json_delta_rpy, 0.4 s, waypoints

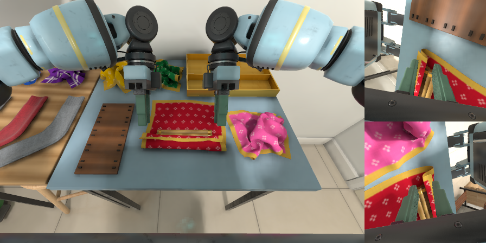R 473 -95 53, -70 0 -72, -72 0 70, 24. L 472 96 54, -70 -1 -72, 72 0 -70, 24. Base. Head 0 54. Camera 245 0 364, 58 0 -81, 0 -100 0

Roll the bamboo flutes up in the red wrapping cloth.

{"right": {"position": {"x": 7.2, "y": -0.3, "z": 5.6}, "rotation": {"roll": 0.0, "pitch": -2.0, "yaw": 0.0}}, "left": {"position": {"x": 6.5, "y": 0.0, "z": 5.5}, "rotation": {"roll": 0.0, "pitch": -2.0, "yaw": 0.0}}, "base": {"forward": 0.0, "left": -0.5, "turn_left": 0.0}}
